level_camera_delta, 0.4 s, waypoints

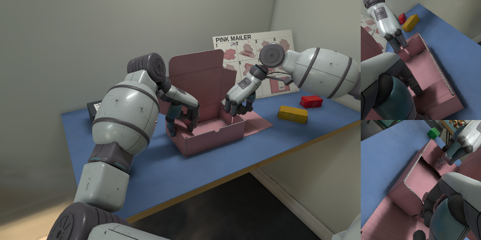R 211 500 805, -3 98 21, -91 6 -42, 0, tips 24 25 133, 28 42 102, 9 44 101. L 8 480 687, -4 100 -2, -88 -5 -48, 28, tips 21 -22 153, 22 -89 154, 9 -54 86. Base. Camera 541, 0 54 84, 100 0 0

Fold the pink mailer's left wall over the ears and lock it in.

R502514501501500498500t500500500i502495499m497495504 L501502502500500500499t501497500i500495501m500499500 B500500500
